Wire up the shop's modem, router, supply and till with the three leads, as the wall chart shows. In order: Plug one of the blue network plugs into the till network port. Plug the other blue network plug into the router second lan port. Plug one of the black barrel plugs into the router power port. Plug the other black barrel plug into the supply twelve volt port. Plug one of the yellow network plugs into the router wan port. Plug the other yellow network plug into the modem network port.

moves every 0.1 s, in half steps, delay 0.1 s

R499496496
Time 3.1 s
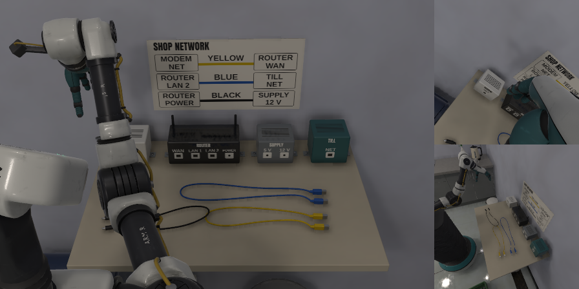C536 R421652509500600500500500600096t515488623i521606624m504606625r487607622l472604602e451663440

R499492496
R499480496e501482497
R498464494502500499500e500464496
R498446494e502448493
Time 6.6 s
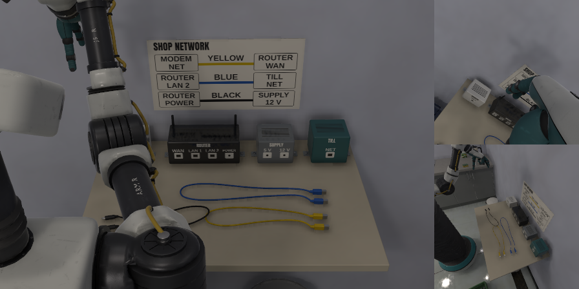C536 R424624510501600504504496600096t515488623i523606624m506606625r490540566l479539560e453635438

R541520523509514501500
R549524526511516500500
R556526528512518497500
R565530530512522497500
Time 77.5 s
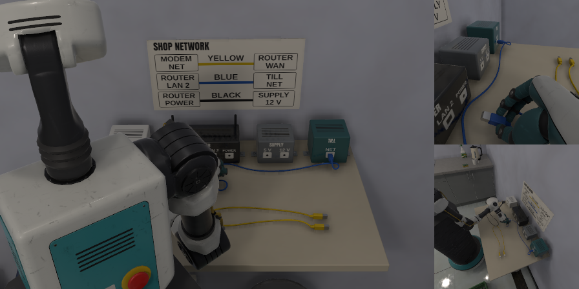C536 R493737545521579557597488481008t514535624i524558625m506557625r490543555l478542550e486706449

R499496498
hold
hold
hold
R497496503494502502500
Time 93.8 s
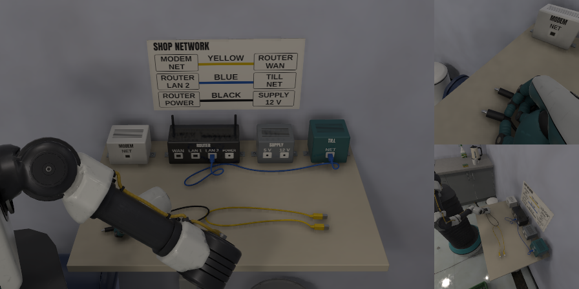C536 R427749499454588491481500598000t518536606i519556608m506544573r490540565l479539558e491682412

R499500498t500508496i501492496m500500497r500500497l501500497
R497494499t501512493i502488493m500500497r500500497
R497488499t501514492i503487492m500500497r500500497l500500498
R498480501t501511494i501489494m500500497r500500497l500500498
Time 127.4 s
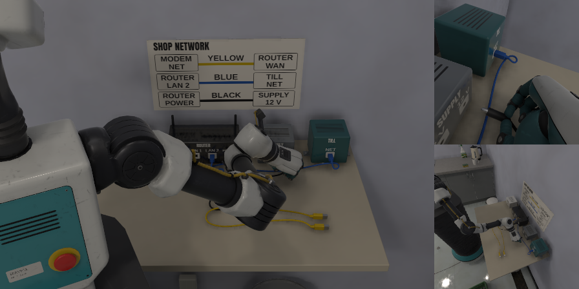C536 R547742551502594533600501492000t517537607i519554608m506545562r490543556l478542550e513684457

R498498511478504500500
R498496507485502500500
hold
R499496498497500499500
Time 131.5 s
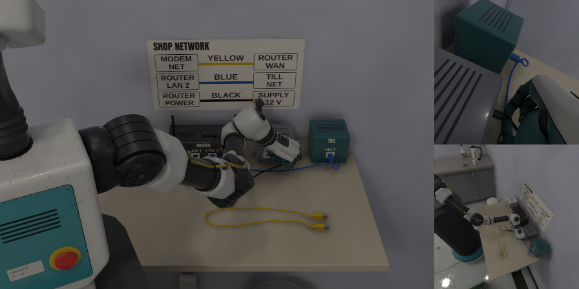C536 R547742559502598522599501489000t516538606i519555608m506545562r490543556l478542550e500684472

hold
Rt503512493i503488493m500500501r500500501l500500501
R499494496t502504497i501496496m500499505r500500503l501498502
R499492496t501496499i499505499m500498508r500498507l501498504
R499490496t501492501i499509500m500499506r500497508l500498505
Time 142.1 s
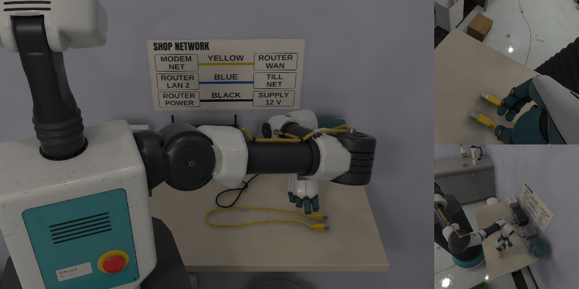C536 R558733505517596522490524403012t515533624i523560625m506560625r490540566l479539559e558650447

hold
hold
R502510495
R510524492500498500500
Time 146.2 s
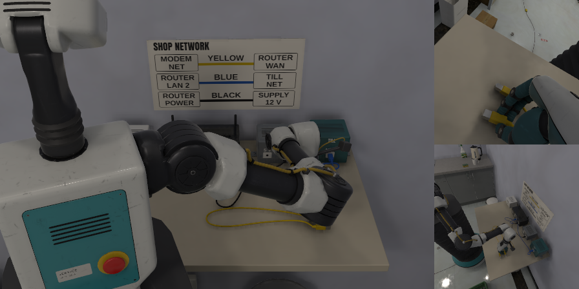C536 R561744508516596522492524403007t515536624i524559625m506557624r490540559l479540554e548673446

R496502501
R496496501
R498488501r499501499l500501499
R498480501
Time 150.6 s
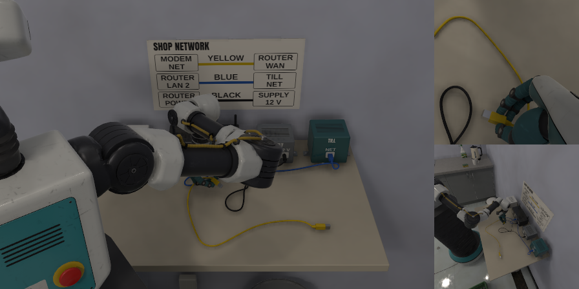C536 R491734534548586519422551464007t515536624i524559626m507557625r490543556l478542551e516665465

R467492515519566503500t502518493
R469492514519566503500
R471492514519566503500
R471494514517566506500
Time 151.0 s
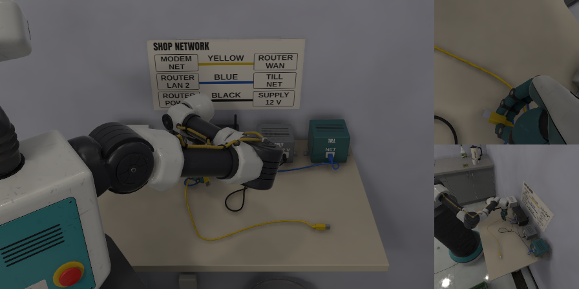C536 R484733537551586504415550515007t515536624i524559626m506557625r490543556l478542551e516667464

R473494513518566508500
R475494512518564508500
R477492511520564507500
R477492511521564509500
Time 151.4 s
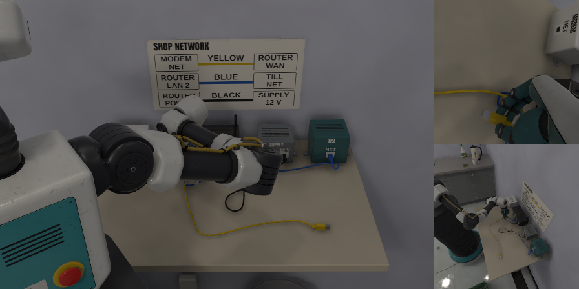C536 R480732540547588494426542553007t515536624i524559626m506557625r490543556l478542551e515669462

R480494508521564511500t502520493i498490496
R481496507521564511500t502522491i497488495m499490495
R483496505521564511500t502520493i498490496m499491496
R483496505522564513500t503522491i498489496m500490495
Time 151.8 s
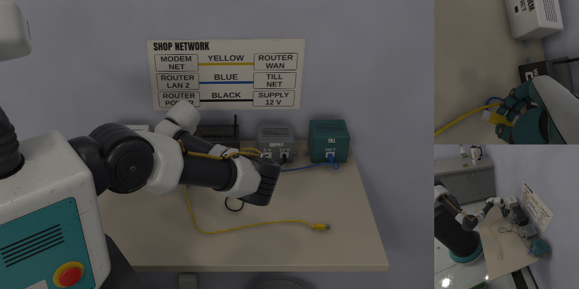C536 R475732541534593489460525588007t515536624i524559625m505557625r490543556l478542551e513675459

R484496504523564515500t503525490i498487495m500489495
R487500501524562517500t503526489
R487500499525560516500
R490502497525562516500
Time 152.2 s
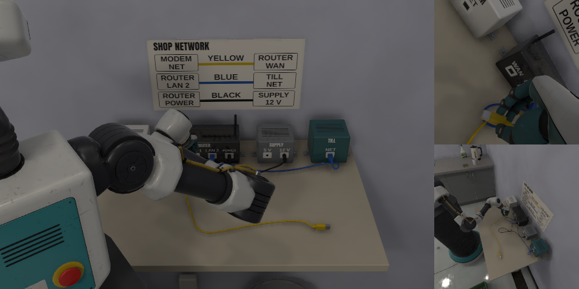C536 R473732542520598493495509600007t515536624i524558625m506557625r490543556l478542551e510683454

R490502497526562518500t503523491i497488496
R490502497526560518500t503526489i497487495m499488494
R490500497526560518500
R492502497526560518500
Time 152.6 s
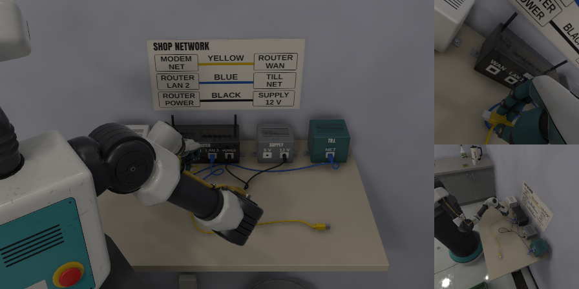C536 R471733542507600505537493593007t515536624i524559625m506557625r490543556l478542551e502692448

R492502497528560517500
R492504497529560519500
R490504497529558519500
R491506499531560518500t502519493i498490496m500492496
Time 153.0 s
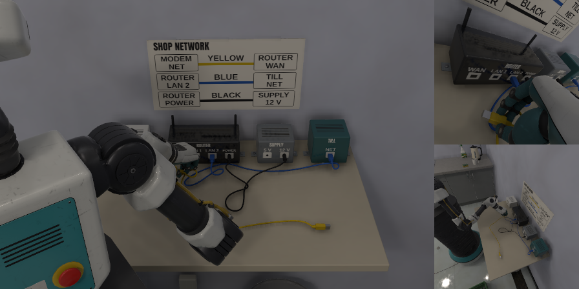C536 R469734542499597526576484563007t515536624i524559625m506557625r490543556l478542551e490701444

R491506504530560516500i498490497
R490506506530560516500t502520493m500491496
R490506506530558516500t502519493m499492496
R490508506528554517500
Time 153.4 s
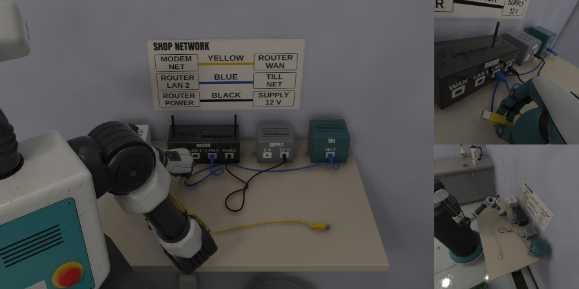C536 R468735544502590543595485527007t515536624i524559626m506557625r490543556l478542551e476706444

R490508508525550514500
R490506508522542513500
R491504506519534510500
R494502502513526506500
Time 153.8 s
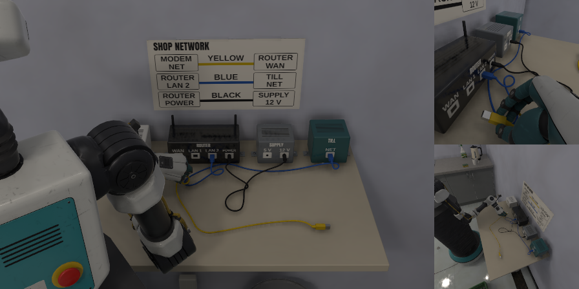C536 R466737546510582556599492493007t514536624i524559626m505557625r490543556l478542551e467707447

R496500501510518503500
R498498501505510502500
hold
hold
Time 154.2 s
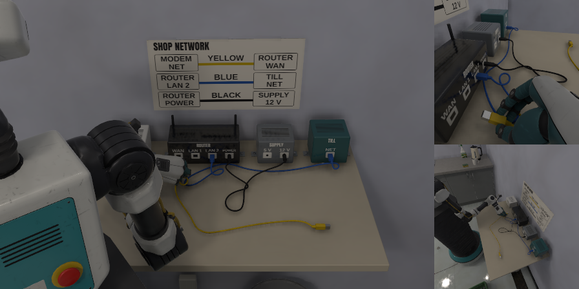C536 R466737547513580558599494486007t514536624i524559626m505557625r490543556l478542551e464707448

hold
R497496503494500500500
R497496510487500501500
R496496517481502501500
R497498520475504503500
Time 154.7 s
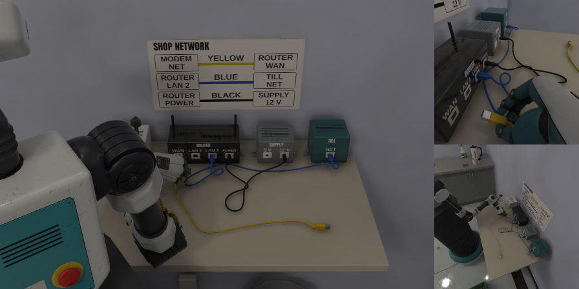C536 R466738548513585552599494486007t514536624i524559626m505557625r490543556l478542551e462706452

R497496525471504503500
R498496529469504503500
R498494527469504503500
R496494523473502502500
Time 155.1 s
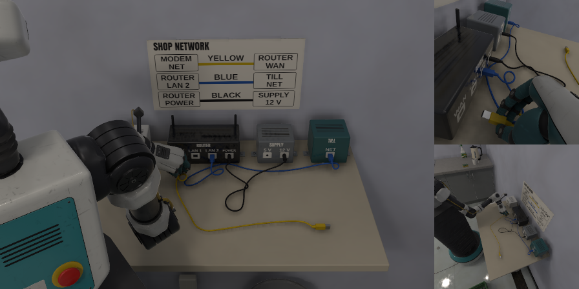C536 R466738553512593535599493485007t514536624i524559626m505557625r490543556l478542551e457700464

R496496517479502502500
R497496510486502501500
hold
hold
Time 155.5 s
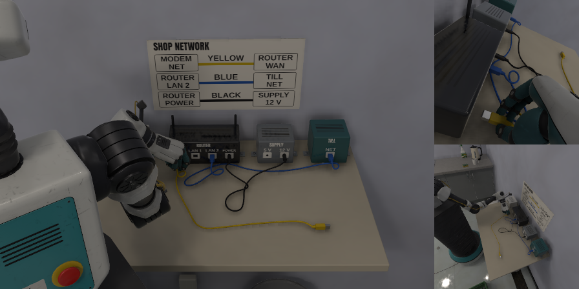C536 R465738556511597522598492485007t515536624i524559626m505557625r490543556l478542551e453696471

R501498497500500500500
hold
R499496498
hold
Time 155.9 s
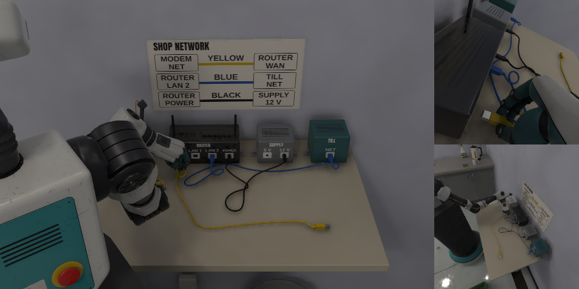C536 R465738556511597521598492485007t515536624i524559626m505557625r490543556l478542551e453696471

R498496501
R499496509500498500500
R501496514
R502494516501498502500
R501496514503498501500
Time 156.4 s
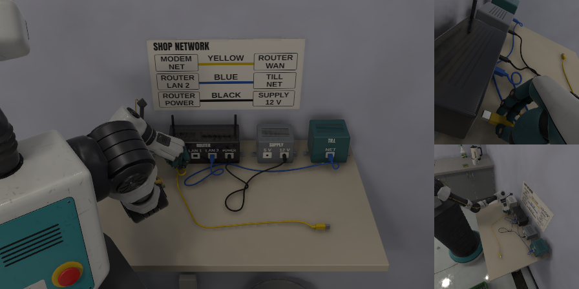C536 R466738558511597521599492486007t515536624i524559626m505557625r490543556l478542551e453694473

R500494511
R498496507
R497496510t503522492i498489496m500490496
R499498509t504524491i498488495m500489495
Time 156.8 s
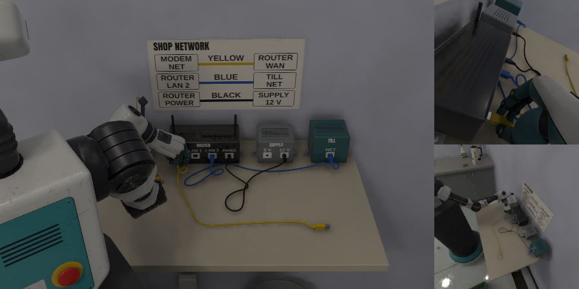C536 R466738560510597522599493486007t514536624i524558626m505557625r490543556l478542551e452693475

R498496507t504526489i498486494m500488494
hold
R498496501500498500500
Ri497487495
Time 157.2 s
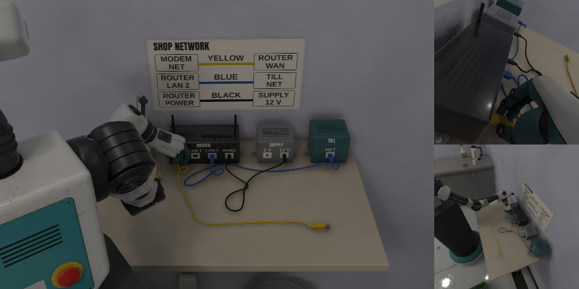C536 R466738561510597522599493486007t514536624i524558625m506558625r490543556l478542551e451692475

hold
hold
R498496505
R497496508
R496494512
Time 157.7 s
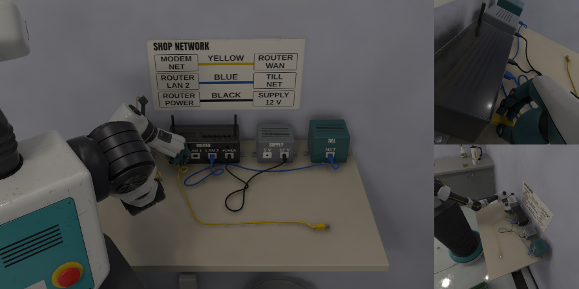C536 R466738562510597521599492487007t513537624i524558625m506558625r490543556l478542551e451692476

R495494515
R494494517
R492496518
R491496516
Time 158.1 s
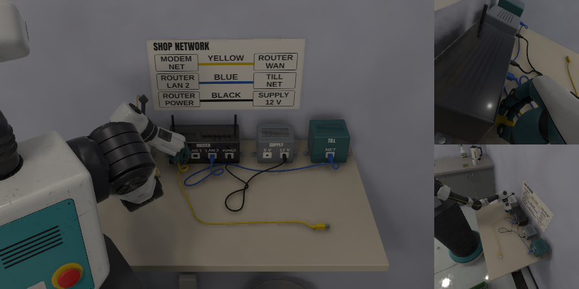C536 R466738563510597521599492486007t513537624i524558626m506558625r490543556l478542551e450690477

R492494518
R493494520
R494496522
hold
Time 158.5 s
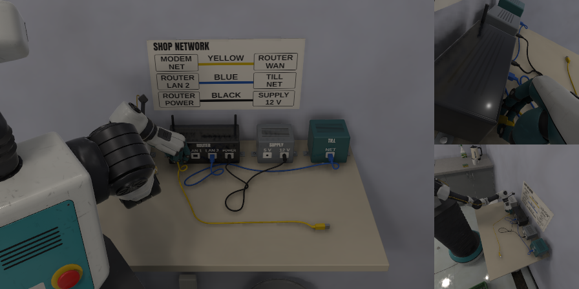C536 R465738563511597520599492486007t512537624i524559626m506558625r490543556l478542551e449689479

hold
R495494510
R496494501
R500496494
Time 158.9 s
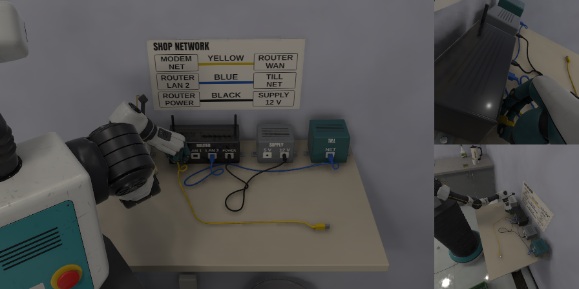C536 R465738563510597521599492486007t513537624i524559626m506558625r490543556l478542551e449690478

R500496489
R500496489
Rt503522491i498488495m499489495
Rt503519493i498489496m499490496
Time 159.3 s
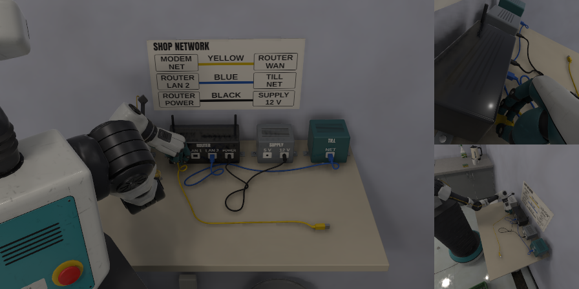C536 R465738563510597522599493487007t515536624i525559626m506558625r490543556l478542551e451692476

Rt503522491i497488495m499489495
Rt503524490i497487495m499488494
Rt503522491i497489496m499490495r500500501l500500501
R500496494t501509496i499497498m500498498r500499502
Rt501494500i500506500m501508500r500499505l501499504
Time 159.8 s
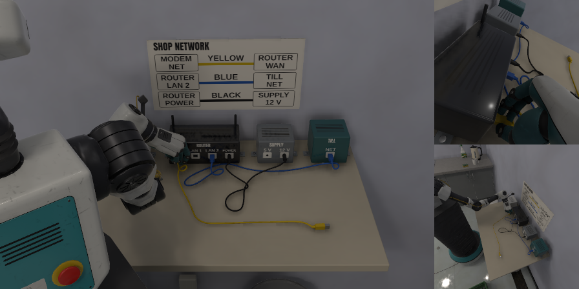C536 R465738563510597522599493487008t515536624i524559625m506558625r490543557l478542552e451692475

R502494493t500489500i500509500m501511500r500498505l501498505
R502486493t500488500i500509500m500510500r500499504
R500478489t500493500i500505500m500505500
R498470484t500498500i500501500m500501500r500500502l500500502
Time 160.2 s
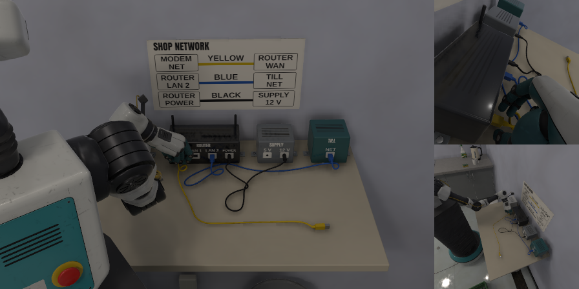C536 R466736561510597522599493487029t515525624i524569625m506569625r490541562l479540556e452693475

R498462477r500500502
R499456470r500500502l500500502
R499456464r500500502
R498466468
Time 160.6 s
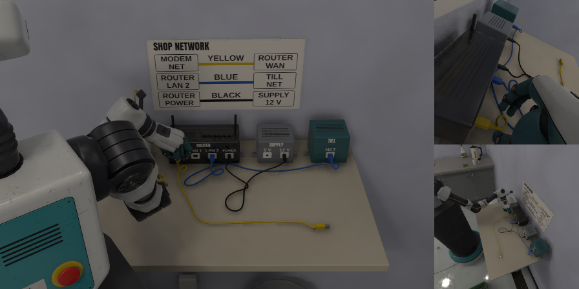C536 R465729556510597522599493487029t515525624i524568625m506569625r490541565l478540559e456695471

Rr500499501l500499501
R500494494r500499501
Rl501499501
hold
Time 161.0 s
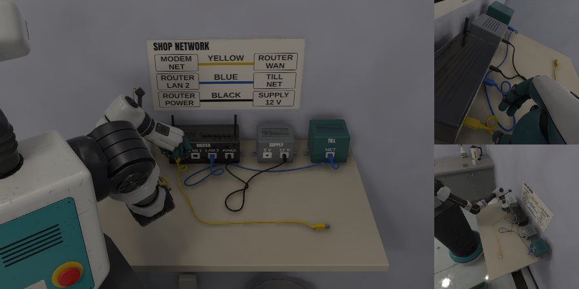C536 R465727554510597522599493487029t515525624i524568625m506569625r490540566l478539560e457696470

Rt500504500i500495500m500496500
R501496497497494499500
R503494497496486500500t500504500i500495500m500496500
R505494496491476499500t500503500i500496500m500496500
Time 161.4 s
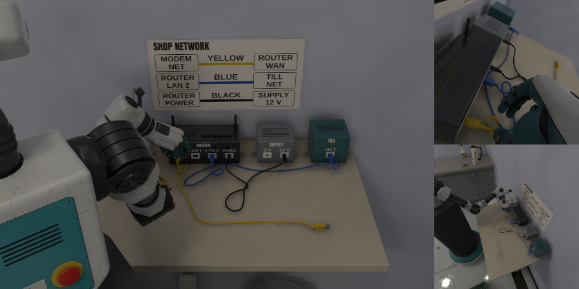C536 R466727554509597521599492492021t515529624i524563625m506565625r490540566l479539560e457696470

R509494494489470498500t500503500m500496500
R510492492484460498500t500503500
R510492492480452497500t500499500m499500500
R512492491477444496500t500506499i499496499m500497499r500500499l500501499
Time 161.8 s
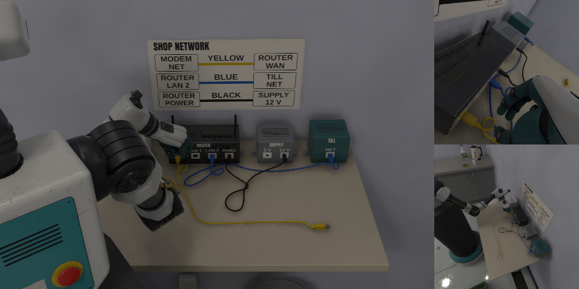C536 R467726553506599512598491519015t515531624i524561625m506561625r490540566l479539560e464698467

R512490493475440497500t500502500i500499500m500499500r499500500
R512490491474438495500t500506498i499497499m500497499r500500499l500500499
R512492491474440495500t500498501i500501501m500501501r500500501l500500501
R512494491474440495500t500499501
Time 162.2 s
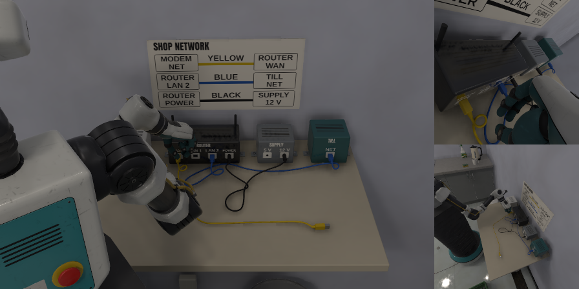C536 R471725551509599495577497563010t515534624i523559625m506560625r490540566l479539560e474697464

R510494492474438495500i500502500
R510496492476438494500
R509498490476438494500i500501500
R509500490474440493500
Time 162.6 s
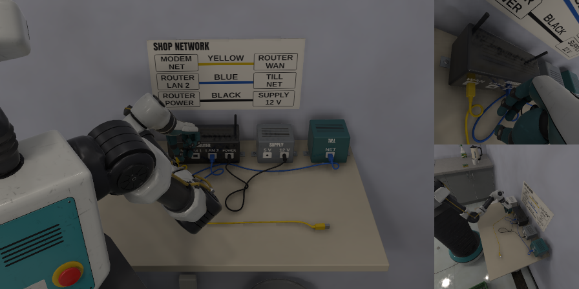C536 R473725549518597483543508590012t515534624i523560625m506560625r490540566l479539560e485694463

R509500490474438493500
R510500492476438494500
R509502490476438494500
R508502488476438494500
